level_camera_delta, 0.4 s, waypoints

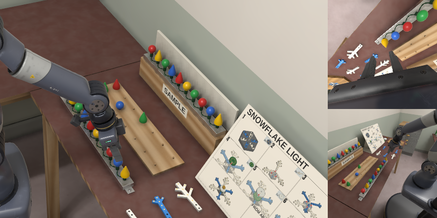R -6 1157 1103, 32 95 4, -14 0 99, 36. Camera 2113, 7 66 75, 99 -11 0

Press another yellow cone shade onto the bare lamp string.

R496483497500500500500
